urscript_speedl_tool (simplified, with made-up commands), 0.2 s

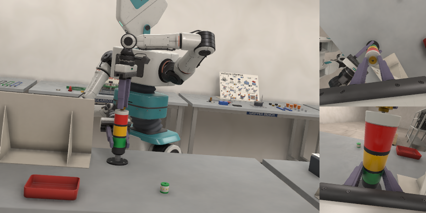R -118 430 1580, 25 34 -91, -96 0 -27, 54. L -122 273 1601, 0 100 0, -29 0 -96, 33. Base. Camera 514, 2 16 99, 99 -11 0

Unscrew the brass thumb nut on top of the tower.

right: speedl(in_tool([0.000, 0.000, 0.000, 0.00, 0.00, 0.00]), a=5)
right: rq_move(167)
left: speedl(in_tool([-0.001, 0.000, 0.003, 0.02, 0.03, 0.52]), a=5)
left: rq_move(177)
set_base([0.000, 0.000, 0.00])
